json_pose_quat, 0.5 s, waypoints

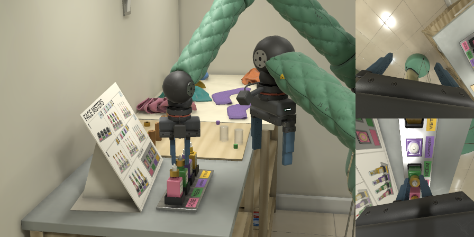R 650 226 103, 0 -1 -100, -98 -19 0, 25. L 394 518 235, 0 0 -100, 57 -82 0, 110. Camera 370 1767 642, 18 -95 -26, -98 -18 -1
{"right": {"position": [0.650, 0.226, 0.103], "rotation": [0.003, 0.772, -0.635, 0.001], "gripper": 0.025}, "left": {"position": [0.394, 0.518, 0.235], "rotation": [0.000, 0.955, 0.297, 0.001], "gripper": 0.110}}

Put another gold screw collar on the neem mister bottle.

{"right": {"position": [0.651, 0.226, 0.102], "rotation": [0.003, 0.772, -0.636, -0.001], "gripper": 0.040}, "left": {"position": [0.395, 0.518, 0.236]}}
